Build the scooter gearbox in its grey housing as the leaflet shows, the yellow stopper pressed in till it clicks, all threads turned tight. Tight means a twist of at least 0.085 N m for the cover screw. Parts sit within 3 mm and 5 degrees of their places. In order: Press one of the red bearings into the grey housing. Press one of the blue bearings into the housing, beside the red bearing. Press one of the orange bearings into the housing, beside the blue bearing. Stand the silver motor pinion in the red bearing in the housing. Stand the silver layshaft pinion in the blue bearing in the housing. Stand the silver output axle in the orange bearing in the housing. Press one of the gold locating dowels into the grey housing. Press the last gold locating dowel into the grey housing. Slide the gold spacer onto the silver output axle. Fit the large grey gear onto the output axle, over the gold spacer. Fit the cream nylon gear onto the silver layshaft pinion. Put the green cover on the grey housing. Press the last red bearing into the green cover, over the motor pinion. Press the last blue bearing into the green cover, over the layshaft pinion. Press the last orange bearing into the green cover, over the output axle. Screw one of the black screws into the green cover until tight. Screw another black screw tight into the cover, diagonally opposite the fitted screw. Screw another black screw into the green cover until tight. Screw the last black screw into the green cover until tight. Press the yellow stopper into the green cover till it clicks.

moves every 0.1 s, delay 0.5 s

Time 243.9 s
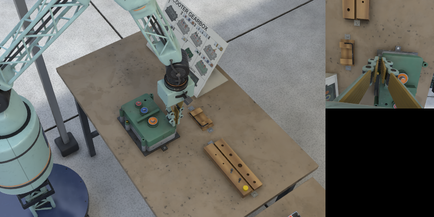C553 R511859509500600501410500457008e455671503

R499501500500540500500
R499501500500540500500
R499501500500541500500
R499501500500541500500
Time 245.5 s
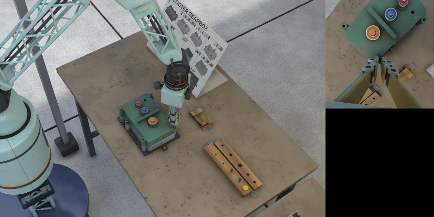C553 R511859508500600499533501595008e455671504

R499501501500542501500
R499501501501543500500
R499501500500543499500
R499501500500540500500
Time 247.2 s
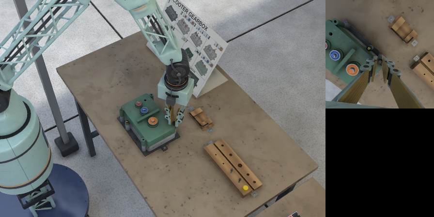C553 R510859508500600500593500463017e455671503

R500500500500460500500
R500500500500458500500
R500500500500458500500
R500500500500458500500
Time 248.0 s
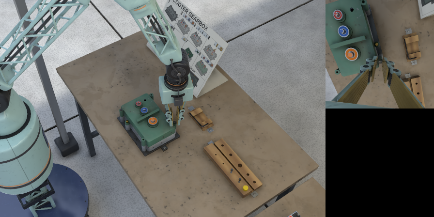C553 R510859508500600500597500526018e455671503

R500501500500458500500
R500501500500458500500
R501500500500459500500
R501500500500459500500
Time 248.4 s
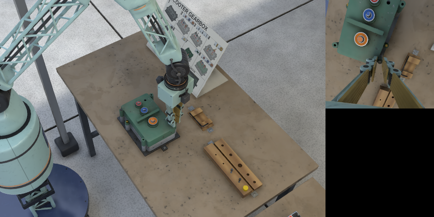C553 R510859508500600500564500577018e455671503

R500500500500460500500
R499501500500460500500
R500501500500460500500
R500501500500460500500
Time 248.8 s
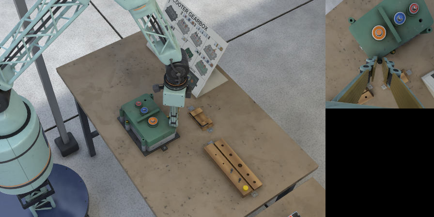C553 R510859508500600500507500600018e455670503

R500501500500461499500
R500500500500461499500
R500501500500460500500
R500501500500460500500
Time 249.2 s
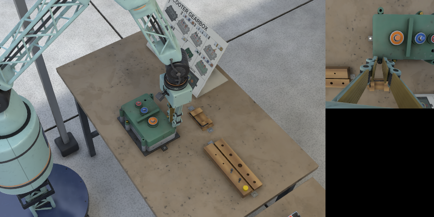C553 R510859508500600500449500586018e455671503

R500501500500460500500
R500501499500460500500
R500501500500461500500
R500501500500461500500
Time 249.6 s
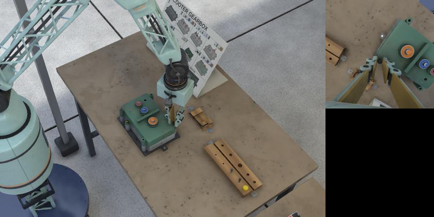C553 R511859509501600500410501543018e455670503

R500501500500460500500
R501501499500460500500
R501500499501460500500
R500500500501460500500
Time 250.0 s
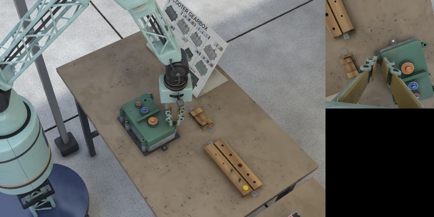C553 R510859509500600500400500491018e455670503

R500501500500459500500
R500501500500459500500
R500501500500459500500
R500501501497463500500
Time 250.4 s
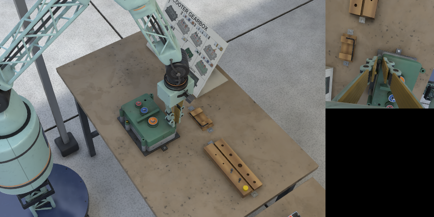C553 R511859508500600500427500432018e455671503

R500501502496478499500
R500501502497492499500
R499501500499499500500
hold
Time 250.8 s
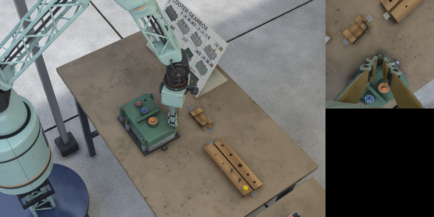C553 R510859508500600500479500402018e455671503

R500501500500501500483
R500501500501505500500
R500501500501510500500
R500500499502514500500
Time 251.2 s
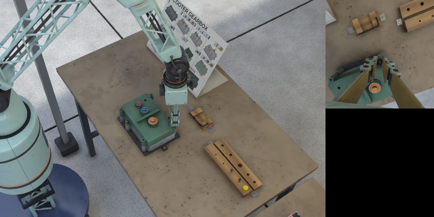C553 R510859509501600496508496400018e455670505

R500500500502517500500
R500499500501516500500
R500499500501513500500
R500499500501508500500
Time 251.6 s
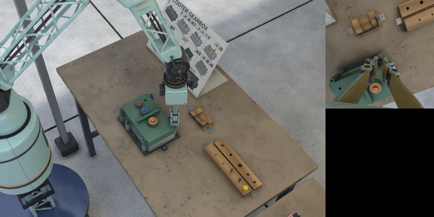C553 R510859509500600497505497400013e455671505

R500499500501504500500
R499500500499512500500
R499500500499528500500
R500500500500539500500
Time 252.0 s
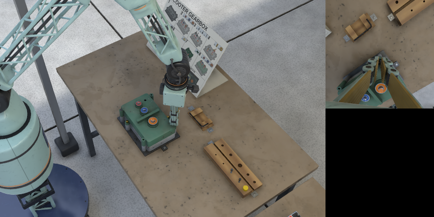C553 R511859508500600499481499402008e455671503

R500500500501543500500
R500500500500532500500
R499500500500515500500
hold
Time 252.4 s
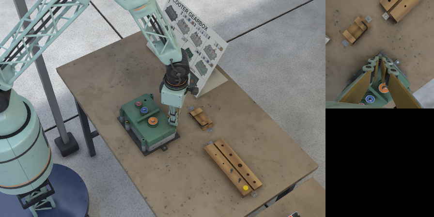C553 R510859509500600499465499406008e455671503

hold
R500500500499500501510
hold
hold
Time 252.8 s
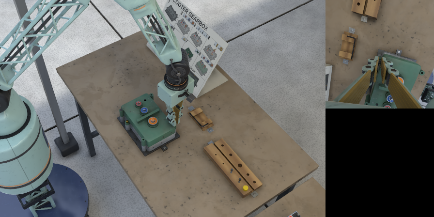C553 R511859509500600500424500435008e455670503

hold
R500498500
R500489500
R503481497500499500500
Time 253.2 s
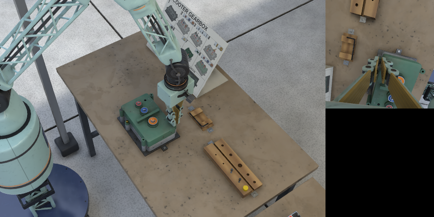C553 R511859509500600500423500436009e455670503

R516483485500496500500
R531493472500494500510
R538502465500493500500
R539506465500492500500
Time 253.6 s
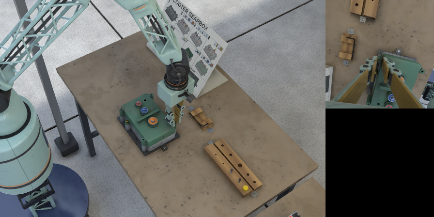C553 R510858509500600500423500436019e455670503

R538507465500492500500
R539508464499492499500
R539507464499492498500
R539507465499492498500
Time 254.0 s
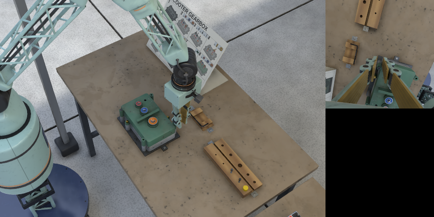C553 R519853501500600500427500431019e453669499

R539508464499492498500
R538508464499492498500
R539508465499492498500
R538508466499493498500
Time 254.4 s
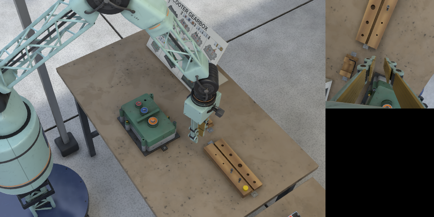C553 R533855488498600501435500424029e462677489

R534508469499493498500
R528509474499494498500
R519509483
R511508491499498498500
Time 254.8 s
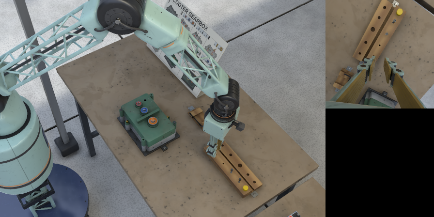C553 R550858473498600501444500417029e471687480

hold
R501501499
hold
hold
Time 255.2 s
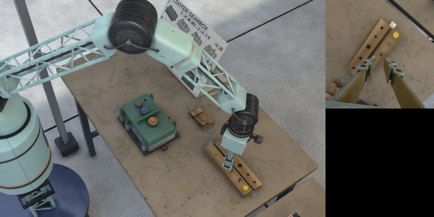C553 R565861459498600501453500411029e478698472

R501508500
R502514499
R502515499
R500508500
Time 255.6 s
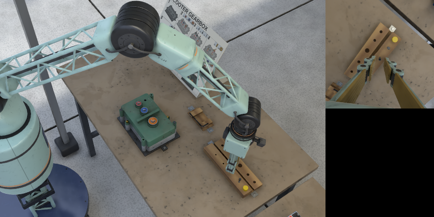C553 R567863457499600501455500411029e480701471

hold
R500501500
hold
R500500500500500500471
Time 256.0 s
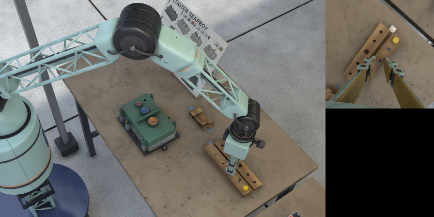C553 R567867457499600501455500411029e481703471

hold
hold
hold
hold
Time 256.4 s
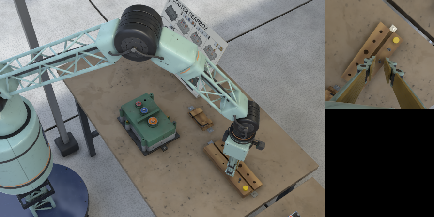C553 R567868457500600500455500411029e482704471

hold
hold
hold
R500489500
